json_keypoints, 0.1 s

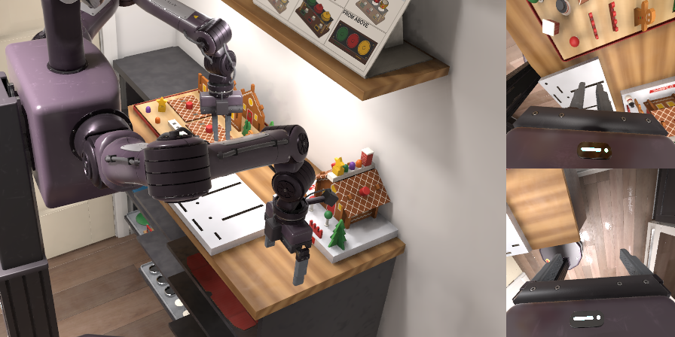R 363 -400 192, 0 0 -100, 0 -100 0, 110. L 470 130 142, -3 -19 -98, 94 -35 4, 20. Base. Camera -205 -1249 1169, 40 70 -59, 89 -45 6
{"right": {"points": [363.2, -400.3, 311.7, 362.9, -335.0, 191.8, 363.0, -465.0, 191.6]}, "left": {"points": [474.0, 152.4, 259.8, 489.2, 122.5, 142.9, 451.4, 136.6, 141.3]}, "base": [0.0, 0.0, 0.000]}

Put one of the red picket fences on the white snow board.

{"right": {"points": [363.1, -400.4, 311.6, 363.0, -335.2, 191.6, 363.0, -465.2, 191.5]}, "left": {"points": [480.3, 180.6, 243.5, 498.9, 150.9, 127.0, 459.2, 158.9, 125.7]}, "base": [0.1, 0.0, 0.000]}
